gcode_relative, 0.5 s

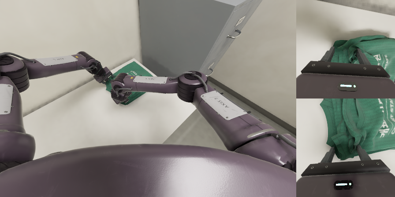R 510 168 67, 47 12 -87, 59 -78 22, 71. L 669 307 67, 37 -5 -93, 58 -77 28, 71. Base. Head 0 58. Camera 126 3 669, 53 0 -85, 0 -100 0

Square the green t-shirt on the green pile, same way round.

T1 G91 G1 X-2.5 Y3.3 Z-0.9 A2.3 B4.0 C0.1 S76.4
T2 G91 G1 X-2.8 Y3.2 Z0.8 A4.0 B4.2 C0.7 S75.6
